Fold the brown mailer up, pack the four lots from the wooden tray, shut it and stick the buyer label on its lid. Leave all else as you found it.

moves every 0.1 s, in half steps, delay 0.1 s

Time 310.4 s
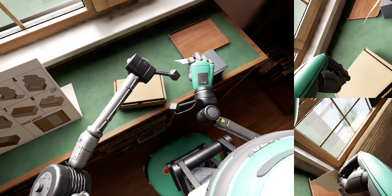C569 R529632341498558581498418558000t515542623i521552625m505554624r487550621l472552610e612628248 L483643327478597488494486401000t516449621i525453624m505453623r490457556l478458551e446597237

R436502520504514499500e432504568
R474500509
hold
R504498499498498501500
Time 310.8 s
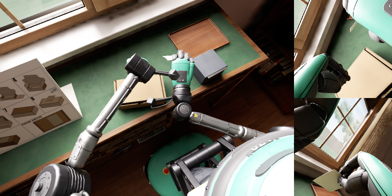C569 R518633344505556583503417556000t515542623i521552625m505554624r487550621l472552610e597630263 L483643327478597488494486401000t516449621i525453624m505453623r490457556l478458551e446597237

hold
hold
B500502500
Rt500507498m500496498 B498509500
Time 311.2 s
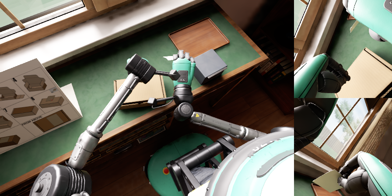C569 R518632344504556583503417556000t515542623i521552625m505554624r487550621l472552610e598630262 L483642327478597488494486401000t516449621i525453624m505453623r490457556l478458551e446597237

R499500498 B496520500
B494531500
B493539499
B492545499
